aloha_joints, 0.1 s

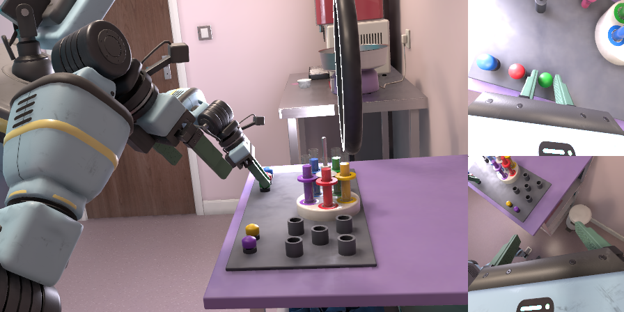R joints 98 44 -32 131 -91 99 27, 428 -153 278, 39 47 -79, 77 -64 0, 110. L joints 140 102 -124 129 -123 60 45, 420 477 38, 52 8 -85, 15 -99 -1, 32. Torso joints 405. Camera 641 -867 482, -21 94 -26, 98 19 -11
[2.439, 1.773, -2.168, 2.247, -2.145, 1.043, 0.779, 0.29, 1.709, 0.771, -0.566, 2.280, -1.594, 1.730, 0.477, 1.00, 0.405]

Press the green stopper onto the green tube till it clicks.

[2.439, 1.772, -2.168, 2.246, -2.144, 1.043, 0.779, 0.15, 1.709, 0.771, -0.566, 2.280, -1.594, 1.730, 0.477, 1.00, 0.405]
